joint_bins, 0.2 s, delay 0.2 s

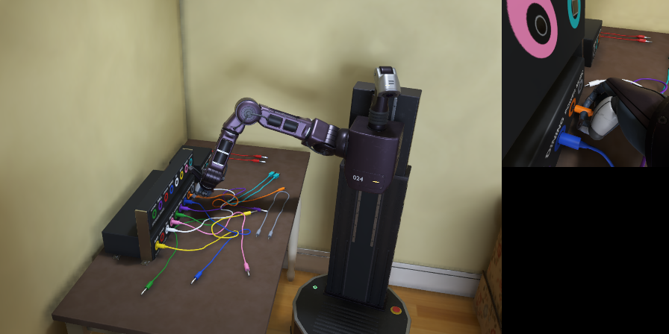R joints -36 122 -34 93 -90 48 24, 228 -640 36, 23 -55 -80, -97 -10 -21, 1, tips 13 29 91, 15 48 93, 5 38 54, -9 36 48, -18 35 43. Torso joints 577. Base. Camera 1624 171 1054, -81 -33 -48, -38 92 1

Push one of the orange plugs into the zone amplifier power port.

125 126 132 123 131 131 127 1 128 128 128 128 128 128 128 128 128 128 128 128 128 128 128 128 128 128 128
